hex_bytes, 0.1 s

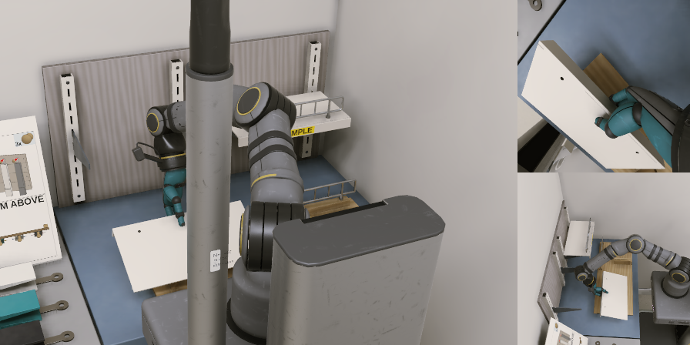R -118 902 1247, 38 38 -84, -16 92 35, 6, tips 13 37 101, 19 62 108, 3 50 106. Base. Camera 1775, 2 53 85, 100 -4 0

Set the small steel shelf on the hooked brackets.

7FC76E80780F81580CFFF7F57FA811800800800800800800800800800
